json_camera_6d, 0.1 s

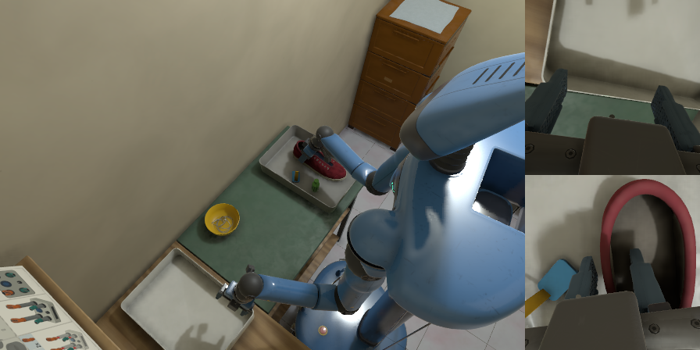R 200 -85 1791, -30 40 87, 61 -62 50, 38. L -108 449 1309, -33 52 79, -83 -56 2, 93. Base. Camera 1497, -1 -56 -83
{"right": {"position": [0.200, -0.085, 1.791], "rotation": [-0.732, -0.679, 0.061, 0.613, -0.616, 0.495], "gripper": 0.038}, "left": {"position": [-0.108, 0.449, 1.309], "rotation": [-0.449, 0.653, -0.610, -0.831, -0.555, 0.018], "gripper": 0.093}, "base": [0.000, 0.000, 0.000]}

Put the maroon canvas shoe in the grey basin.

{"right": {"position": [0.205, -0.092, 1.776], "rotation": [-0.732, -0.679, 0.061, 0.613, -0.616, 0.495], "gripper": 0.038}, "left": {"position": [-0.109, 0.449, 1.309], "rotation": [-0.449, 0.653, -0.610, -0.831, -0.555, 0.018], "gripper": 0.093}, "base": [0.000, 0.000, 0.000]}
